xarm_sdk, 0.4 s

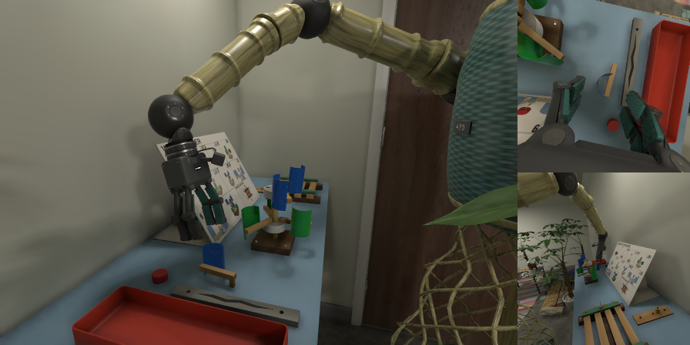R 757 189 114, -28 9 -96, 27 96 2, 70. Base. Camera 565 651 344, 16 -96 -23, -99 -16 0
arm.set_servo_cartesian([757.3, 188.8, 114.1, 179.0, -17.1, 164.7])
arm.set_gripper_position(531)
base.move(0.0, 0.0, 0.0)

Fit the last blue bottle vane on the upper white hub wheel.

arm.set_servo_cartesian([739.4, 196.0, 63.1, 179.0, -17.1, 165.1])
arm.set_gripper_position(440)
